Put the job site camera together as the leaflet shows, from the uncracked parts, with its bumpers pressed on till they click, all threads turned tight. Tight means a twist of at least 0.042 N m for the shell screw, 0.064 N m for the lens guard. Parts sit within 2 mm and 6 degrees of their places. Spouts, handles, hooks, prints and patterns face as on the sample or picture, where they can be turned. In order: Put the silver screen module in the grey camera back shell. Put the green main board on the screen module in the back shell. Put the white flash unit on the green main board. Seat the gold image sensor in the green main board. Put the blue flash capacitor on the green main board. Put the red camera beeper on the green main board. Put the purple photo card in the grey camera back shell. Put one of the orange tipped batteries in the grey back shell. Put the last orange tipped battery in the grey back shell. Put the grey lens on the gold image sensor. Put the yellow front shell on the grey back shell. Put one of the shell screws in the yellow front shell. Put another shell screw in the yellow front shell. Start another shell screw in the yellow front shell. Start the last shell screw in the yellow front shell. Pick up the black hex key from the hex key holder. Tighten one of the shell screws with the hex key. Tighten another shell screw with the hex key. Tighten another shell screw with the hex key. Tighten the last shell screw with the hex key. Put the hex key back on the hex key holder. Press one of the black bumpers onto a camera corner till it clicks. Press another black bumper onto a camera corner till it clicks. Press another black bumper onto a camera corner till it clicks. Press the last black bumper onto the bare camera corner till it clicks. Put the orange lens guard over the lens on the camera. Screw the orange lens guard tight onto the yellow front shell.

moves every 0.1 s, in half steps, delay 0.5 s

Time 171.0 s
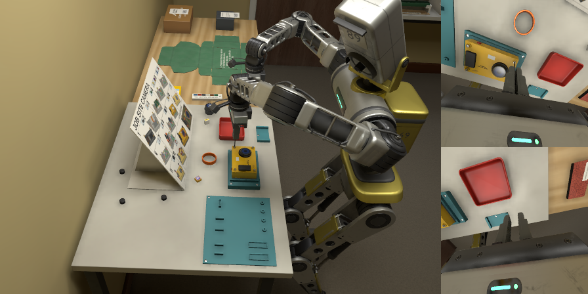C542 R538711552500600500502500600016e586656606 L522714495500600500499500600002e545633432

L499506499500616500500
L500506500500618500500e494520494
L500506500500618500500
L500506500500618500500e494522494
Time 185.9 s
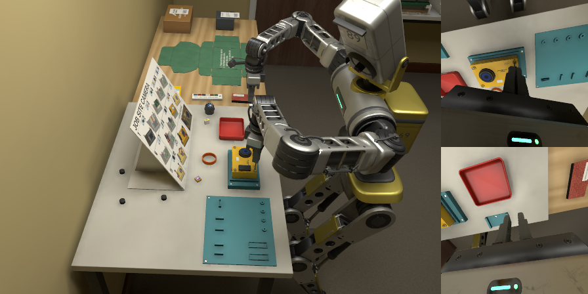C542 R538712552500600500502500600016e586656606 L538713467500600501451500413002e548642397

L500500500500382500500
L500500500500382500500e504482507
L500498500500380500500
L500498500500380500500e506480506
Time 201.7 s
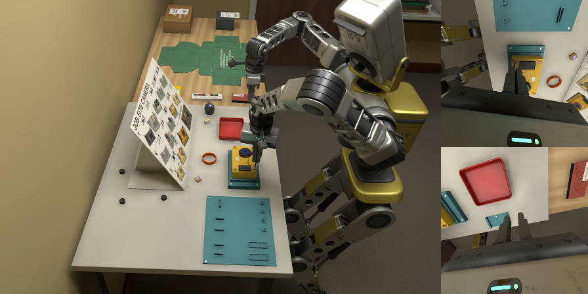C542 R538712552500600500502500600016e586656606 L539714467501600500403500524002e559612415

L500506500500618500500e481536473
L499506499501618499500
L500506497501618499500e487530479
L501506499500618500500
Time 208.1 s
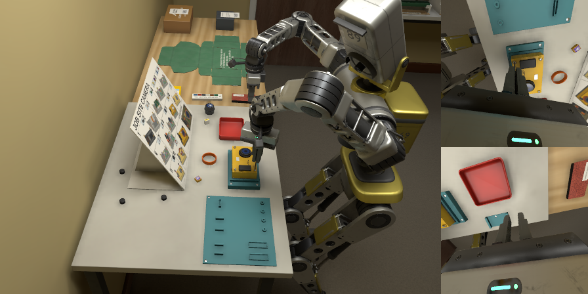C542 R538712552500600500502500600016e586656606 L539714467500600499412500547002e558613415

L499506499501620499500e487530482
L500506500500620500500
L500506500500620500500
L500506500500620500500e491526489
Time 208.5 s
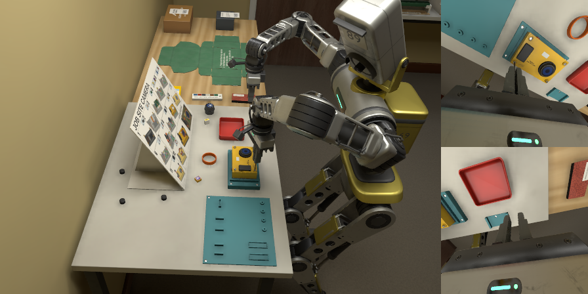C542 R538712552500600500502500600016e586657606 L539714467499600499479500598002e554622406

L499506499500620500500
L500506500500620500500e493524490
L499506499500618500500
L500506500500618500500e494520492
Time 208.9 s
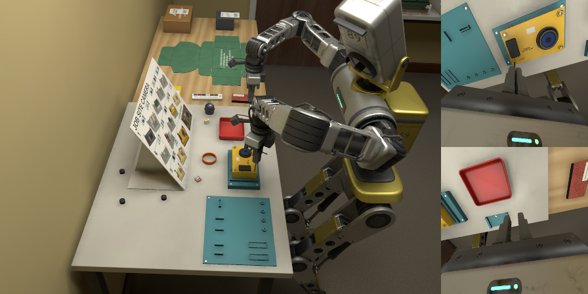C542 R538711552500600500502500600016e586656606 L539714466500600500563500578002e551628403

L500506500500620500500
L500506500500620500500e494522492
L500506500501620499500
L500506500500620500500e496518493
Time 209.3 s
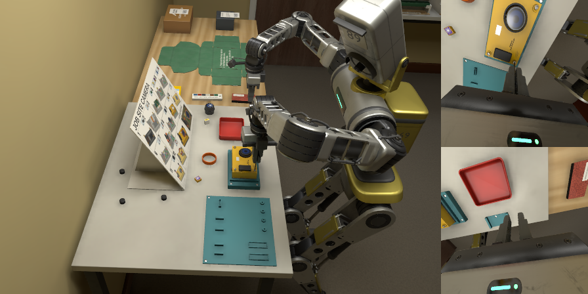C542 R538712552500600500502500600016e586656606 L539714466500600499600500500002e550633400

L500506500500620500500
L500506500500620500500e496520496
L501506499500616500500
L501506499500596500500e499512496
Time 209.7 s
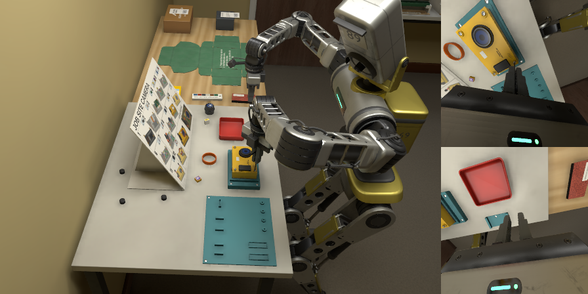C542 R538711552500600500502500600016e586656606 L539714466500600500563500423002e549637398

L501506499500574500500
L501506499499564499500
L500506497500558500500
L500506497500538500500
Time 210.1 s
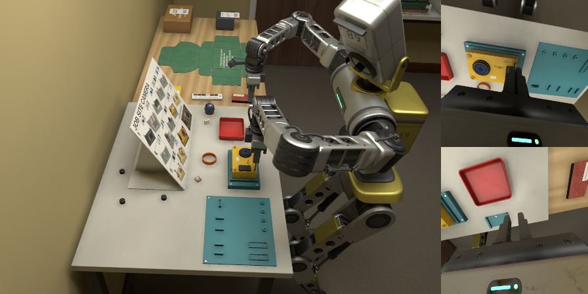C542 R538712552500600500502500600016e586656606 L538714467500600500480500402002e548641397

hold
hold
L500504497500488500500e501492501
L500500497500476500500
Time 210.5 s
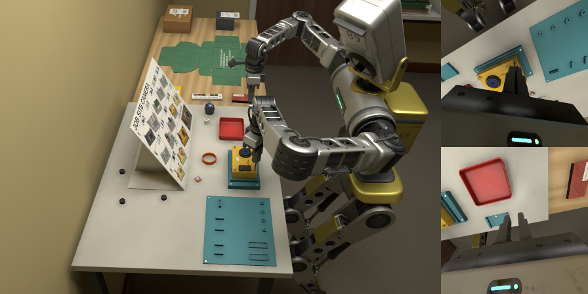C542 R538712552500600500502500600016e586656606 L538714467500600500432500426002e547643397

L501492499499482499500
L500482500499488499500
L500476508499462501500
L500478517499428501500
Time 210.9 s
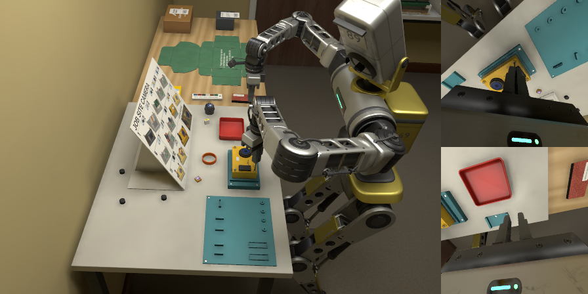C542 R538712552500600500502500600016e586656606 L538714467500600501426500433002e547644396

L500484523500404500500e499474524
L499490524501394499500e500472525
L500492523500390500500e499474527
L500494523500388500500e499476527
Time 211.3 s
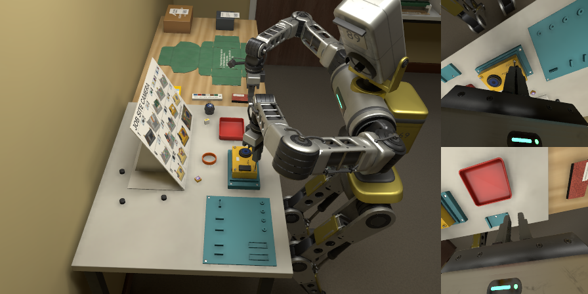C542 R538712552500600500502500600016e586656606 L538711467500600500437500422002e548642396

L500496523500388500500e502476527
L502496521500388500500e503476525
L500496520500388500500e503476528
L499498521501388499500e505474530
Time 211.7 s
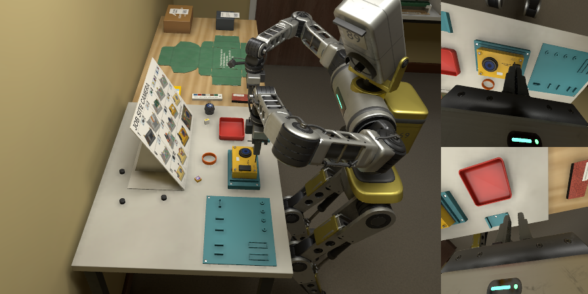C542 R538712552500600500502500600016e586656606 L539708472500600500505500400002e548637401

L500500520501388499500e506474531
L500498520500388500500e509472531
L500498520500388500500e510472532
L502498521500388500500e510474532
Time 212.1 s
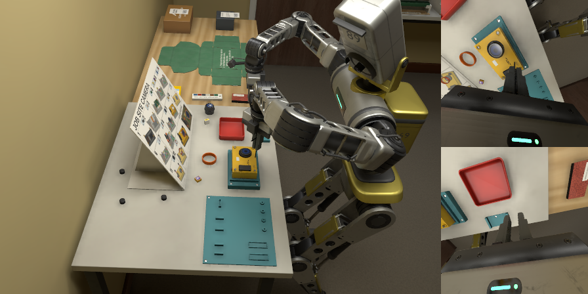C542 R538712552500600500502500600016e586656606 L539707476500600500578500437002e548632407

L502498521500388500500e513472535
L500498523500390500500e516470538
L499500521501390499500e518472539
L499500521501388499500e519472541
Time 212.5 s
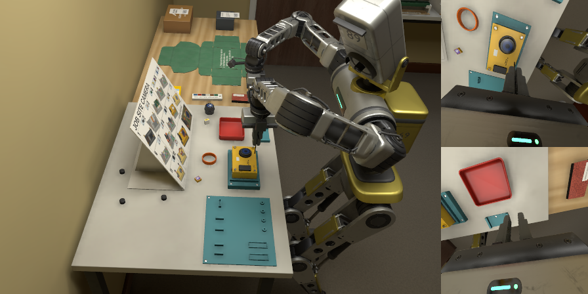C542 R538712552500600500502500600016e586656606 L539707481500600500599500517002e549626414

L502500521500388500500e522472544
L500502523500388500500e516482538
L502504524500388500500e505498527
L500506523500392500500e497506523
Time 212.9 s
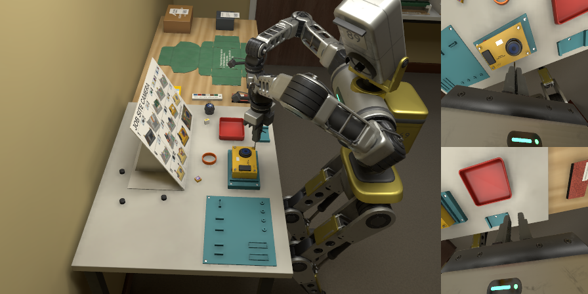C542 R538712552500600500502500600016e586656606 L539707485500600500554500584002e552620422

L500512523500404500500e492512520
L500518520500424500500
L502514513500456500500
hold
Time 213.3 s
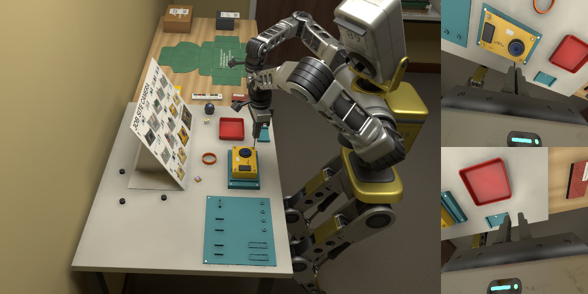C542 R538712552500600500502500600016e586656606 L539707490500600500472500596002e556614431

L500500500
hold
hold
L500504500
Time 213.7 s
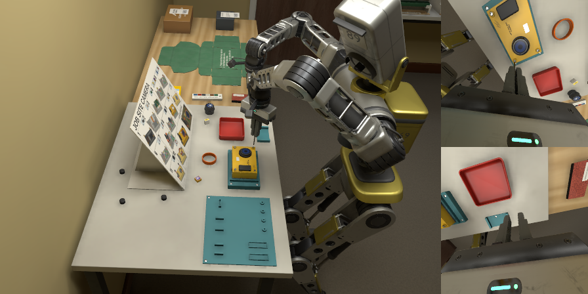C542 R538712552500600500502500600016e586656606 L539710495500600499420501560002e555616436

L500510500501498501500
L500512500
L500510500500500500500
L500512500
L500514500
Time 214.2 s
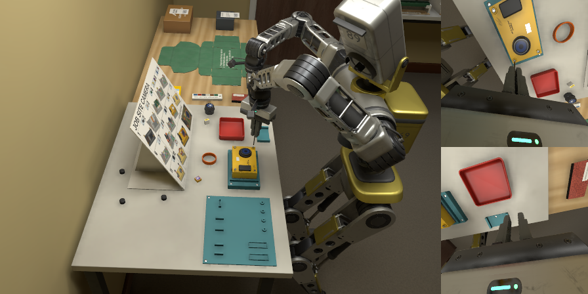C542 R538712552500600500502500600016e586656606 L539710495500600500419500558002e556616437

L500510500500506500500
L500506500500510500500
L500506500500508500500
hold
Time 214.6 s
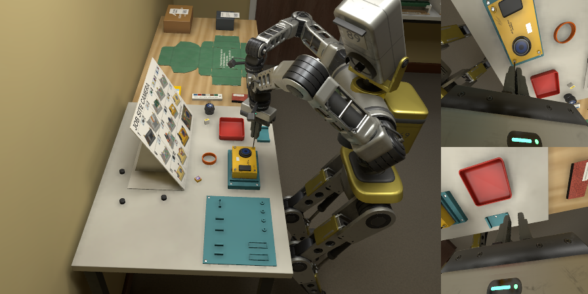C542 R538712552500600500502500600016e586656606 L539712495500600500418500558002e555617437

hold
L500506500500546500500
L500506500501594499500e477528478
L500506497501610499500
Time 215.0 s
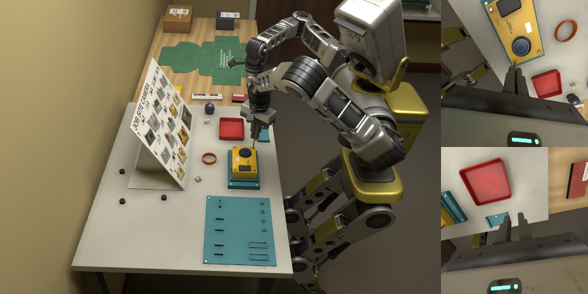C542 R538711552500600500502500600016e586656606 L539713495500600500420500561002e554618438

L501506499500612500500
L500506500500612500500e479532482
L500506500499612499500
L500506500500612500500e481532485
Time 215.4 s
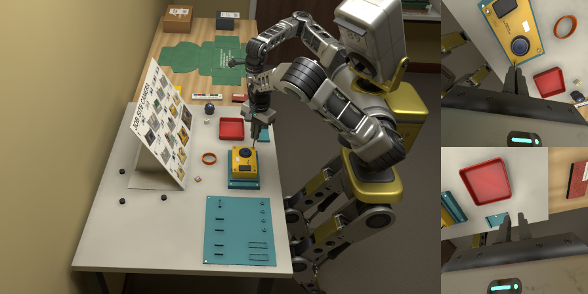C542 R538712552500600500502500600016e586656606 L539713495499600500430500572002e553619437

L501506499500612500500
L500506497500612500500e484530485
L499506499499612499500
L499506499499612499500e487528490
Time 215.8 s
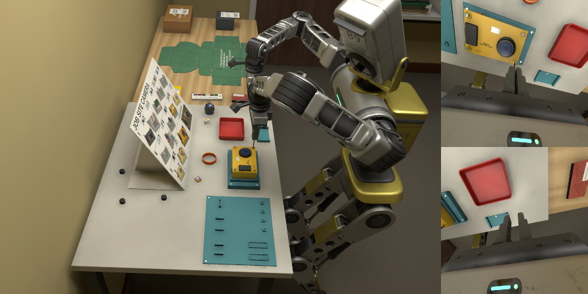C542 R538712552500600500502500600016e586656606 L539713495500600500505500600002e549625432

L501506499500612500500
L501506499500612500500e491524492
L501506499500614500500
L500506500499614499500e491524494
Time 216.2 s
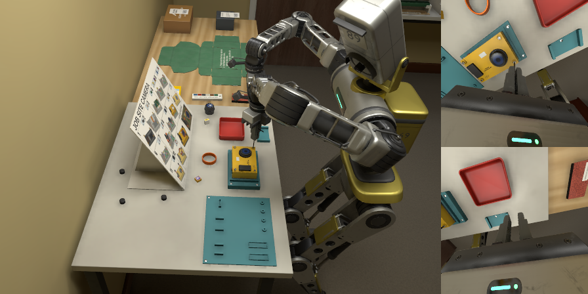C542 R538711552500600500502500600016e586656606 L539713495499600500577500563002e545631428

L499506499499612499500
L501506499500612500500e494520494
L501506499500612500500
L501506499500612500500e494520497
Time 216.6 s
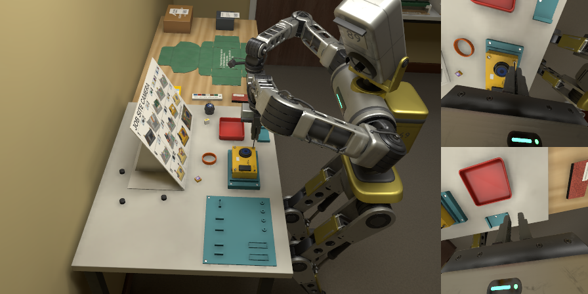C542 R538712552500600500502500600016e586656606 L539713495499600500599501485002e543637426

L499506499499612499500
L500506500500612500500e496516496
L501506499500612500500
L501504499500612500500
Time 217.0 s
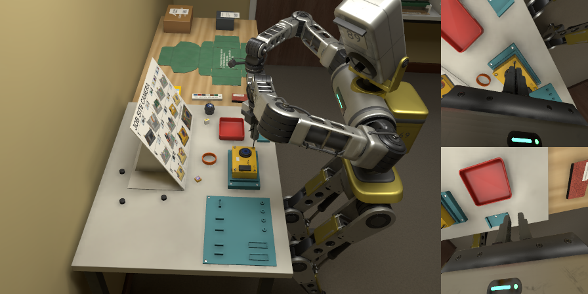C542 R538712552500600500502500600016e586656606 L539713495500600500555500417002e541641425

L501500499500598500500
L500492497499518499500e501494499
L500486497499430499500e506476503
L500488500499388499500e506474503
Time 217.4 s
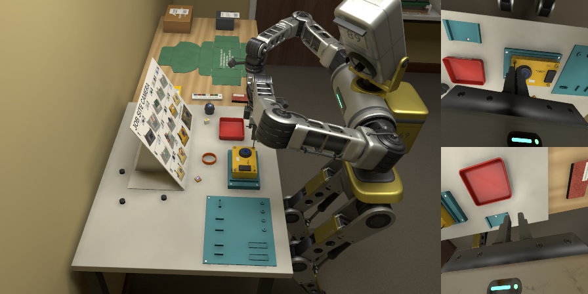C542 R538711552500600500502500600016e586656606 L539713495500600500476500403002e540645424

L500494500500382500500e504480504
L500498500500382500500
L500500500500382500500e506480506
L500500500500382500500
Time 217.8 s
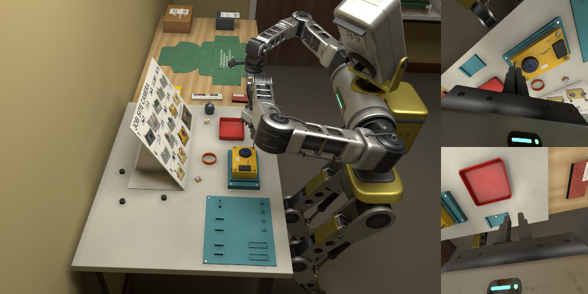C542 R538712552500600500502500600016e586656606 L539713495500600501429501430002e540647423

L500500500499382499500e507478507
L503500500499380499500
L500500500500380500500e509476506
L500500500500382500500
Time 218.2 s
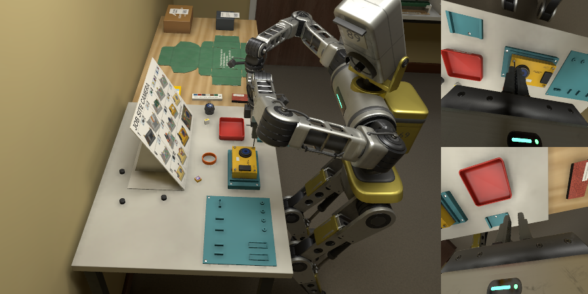C542 R538711552500600500502500600016e586656606 L539711495500600500507500400002e541642424

L500500500500382500500e510474510
L501500501500382500500
L501500501500382500500e514470511
L500500500500380500500
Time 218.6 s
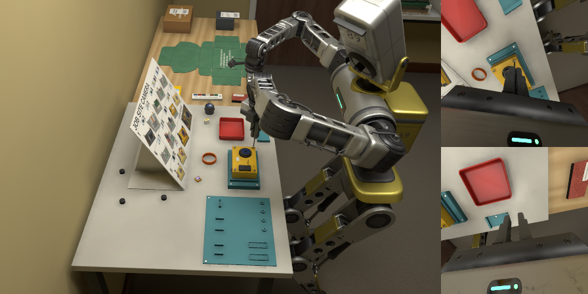C542 R538712552500600500502500600016e586656606 L539711495500600500582500443002e542638425

L500500500500380500500e517470514
L500500500501382499500
L500500500501382499500e520468517
L500500500500382500500
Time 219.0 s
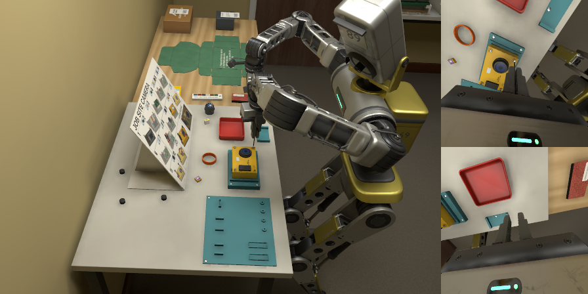C542 R538711552500600500502500600016e586656606 L539711495500600500596500528002e545632427

L499500501500382500500
L501502501500382500500e524468527
L500504500500380500500
L500504500500382500500
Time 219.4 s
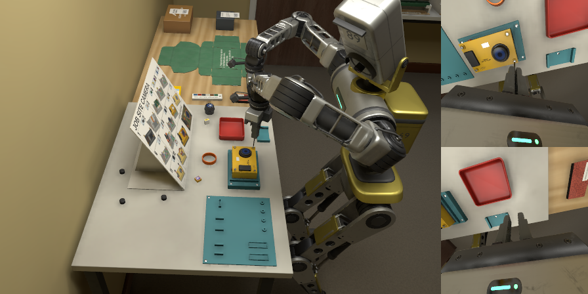C542 R538712552500600500502500600016e586657606 L539711495500600500538500593002e548626430

L500504500501390499500e514486517
L497500500500430500500
L500500500500476500500
L500500500
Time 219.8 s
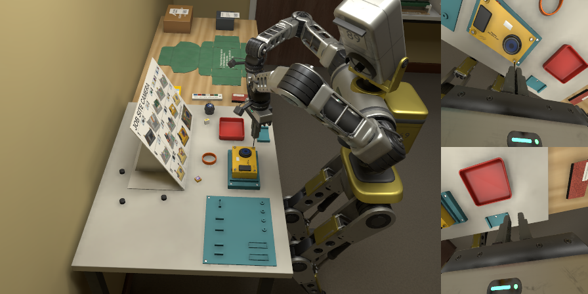C542 R538711552500600500502500600016e586656606 L539712495500600500452500588002e553619435

hold
L500502500500500500500
L500508500
L500512500500502500500
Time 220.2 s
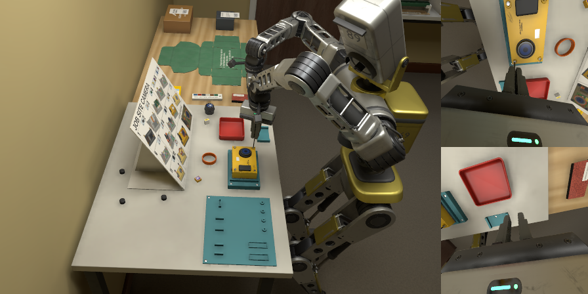C542 R538712552500600500502500600016e586656606 L539712495500600500405500532002e557615439

L500510500500506500500
L500506500500510500500
L500506500500508500500
hold
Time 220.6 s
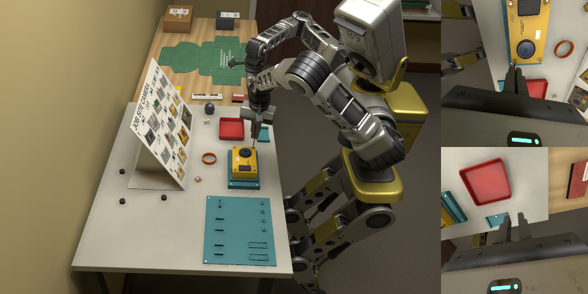C542 R538712552500600500502500600016e586656606 L539713495500600500405500530002e557615439

hold
L500506500500550500500
L500506500500598500500
L500506500500616500500e473534474
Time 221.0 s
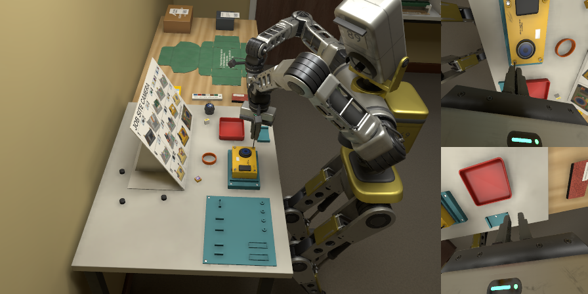C542 R538711552500600500502500600016e586656606 L539714495500600500406500535002e556616439

L500506500500618500500
L500506500500618500500e474534478
L500506500501618499500
L501506499501618499500e480532480
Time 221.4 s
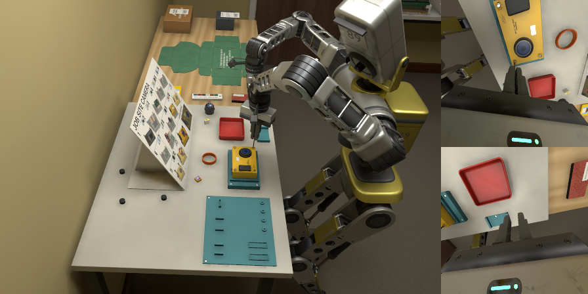C542 R538712552500600500502500600016e586656606 L539714495500600500418500557002e555617438

L501506499500618500500
L500506500500618500500
L499506499499618499500e486532489
L499506499500618500500
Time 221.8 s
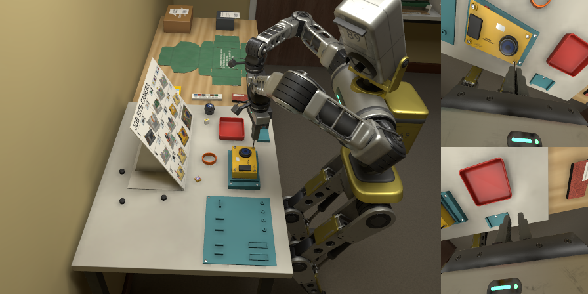C542 R538711552500600500502500600016e586656606 L539714495500600500491500600002e549624433

L501506499500618500500e489526489
L501506499500618500500
L500506500500618500500e490526493
L500506500500618500500
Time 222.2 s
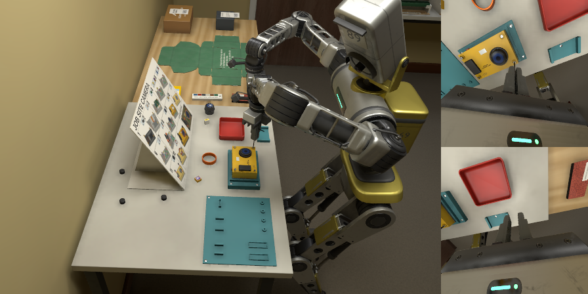C542 R538712552500600500502500600016e586656606 L539714495500600500571500571002e545631429

L500506500500618500500e493522496
L500506500500618500500
L500506500500618500500
L500506500500618500500e494520494
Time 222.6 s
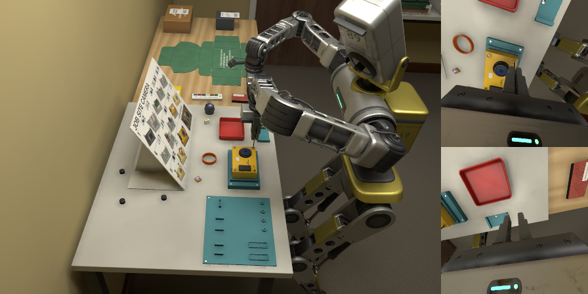C542 R538711552500600500502500600016e586656606 L539714495500600500600500491002e543636426

L500506500500618500500
L500506500500618500500
L500506500500618500500e496520496
L501504499500618500500
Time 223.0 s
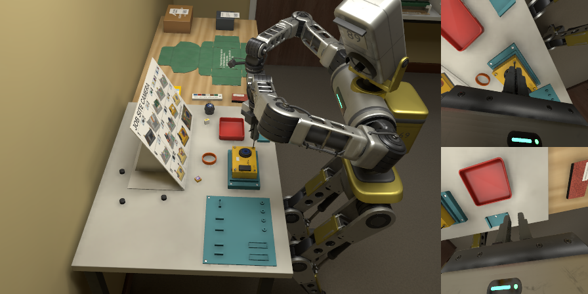C542 R538712552500600500502500600016e586656606 L539714495500600500557500418002e541641425

L501500499500602500500
L500494497499522499500e500498500
L499486499499432499500
L500486500500390500500e506474503
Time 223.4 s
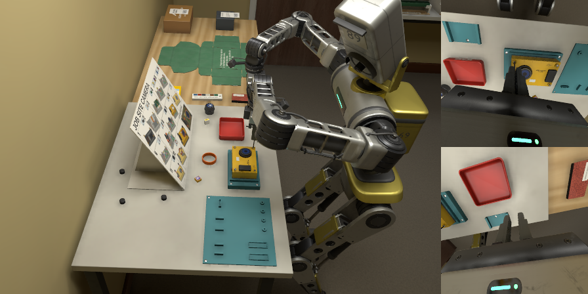C542 R538712552500600500502500600016e586656606 L539714495500600500484500401002e540645424

L500496500500382500500e506476503
L501500499500382500500
L500500500500382500500e506480506
L500500500500380500500
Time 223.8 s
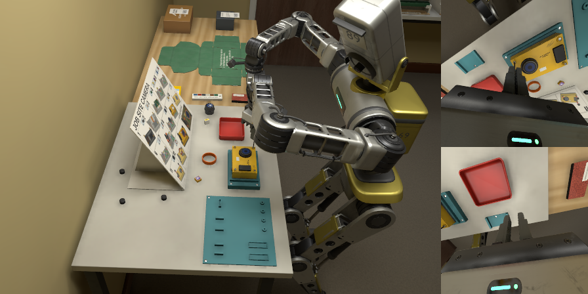C542 R538711552500600500502500600016e586656606 L539713495500600500439500421002e540647423

L500500500499380499500e507478507
L500500500501382499500
L500498500500382500500e509476506
L501498499500380500500
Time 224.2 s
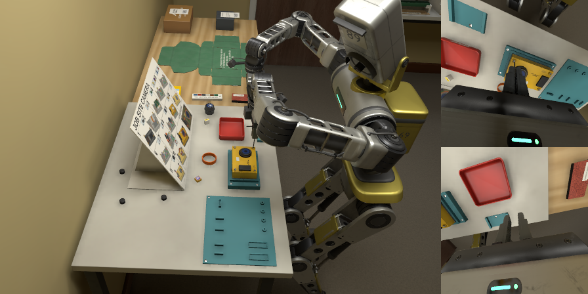C542 R538712552500600500502500600016e586656606 L539712495499600500522500402002e541643424

L500500500500380500500e510474510
L501502501501382499500
L501500501500382500500e513472513
L500500500499382499500
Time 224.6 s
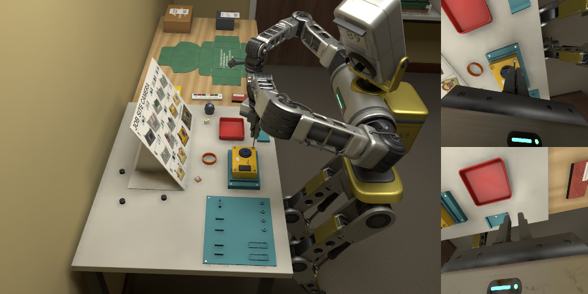C542 R538712552500600500502500600016e586656606 L539712495500600500590500456002e542638425

L500498500500382500500e516468515
L500500500500382500500
L501500501501380499500e520466517
L501500501501380499500
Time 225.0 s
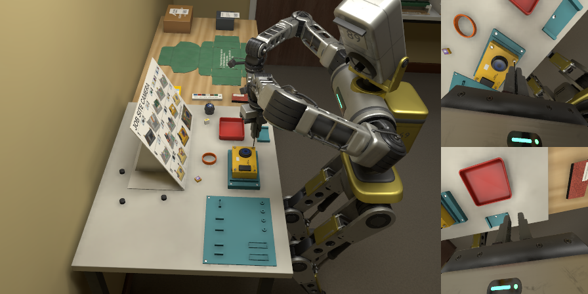C542 R538711552500600500502500600016e586656606 L539712495500600500595500533002e544633427

L500500500500382500500e523468522
L499502501500382500500
L499504501500382500500e527470529
L500504500500382500500
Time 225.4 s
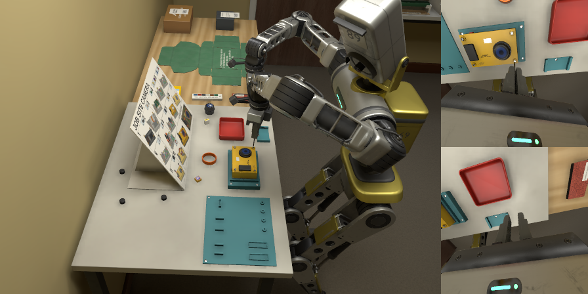C542 R538711552500600500502500600016e586656606 L539712495500600500523500597002e548626430

L500502500500390500500e529472531
L499502499500432500500
L499500499500476500500
L500500500
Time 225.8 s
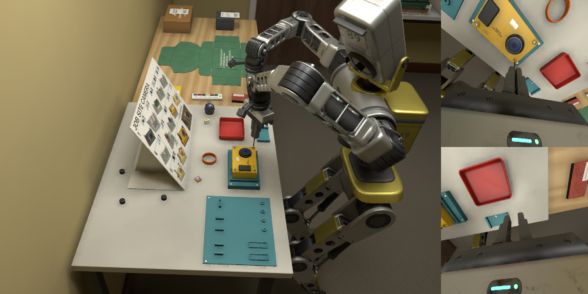C542 R538712552500600500502500600016e586656606 L539712495500600500448500585002e553619435

L500500500500500500500
hold
hold
L500502500501500499500e493508490
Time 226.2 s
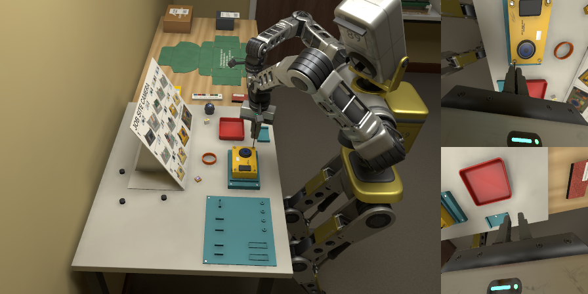C542 R538711552500600500502500600016e586656606 L539713495500600500404500527002e558614441

L500508500e486514489
L500512500500502500500e487514493
L500510500500506500500
L500506500500510500500
L500506500500508500500
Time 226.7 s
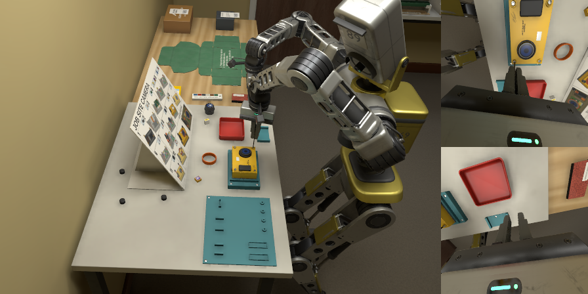C542 R538712552500600500502500600016e586656606 L539712495500600500403500526002e558614441

hold
hold
L500506500500550500500
L500506500499600501500e476526479
